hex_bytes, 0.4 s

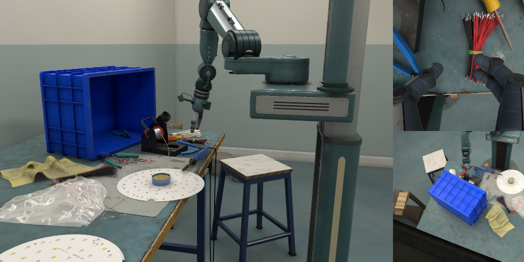R -9 323 1391, -21 97 9, 20 -4 98, 34, tips 0 -25 122, 10 24 123, -10 24 123. Camera 397, 0 24 97, 100 0 0

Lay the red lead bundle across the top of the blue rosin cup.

7D988588C7EF7E4847AD2800800800800800800800800800
